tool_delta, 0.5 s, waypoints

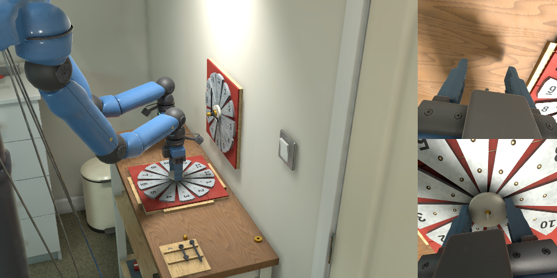R -109 1056 1698, 0 100 0, -33 0 94, 53. L -159 1045 1956, 0 100 0, 33 0 -94, 59. Base. Camera 1106, 0 47 88, 100 -1 0

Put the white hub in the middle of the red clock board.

R501499513500500500514 L500500500 B500500500
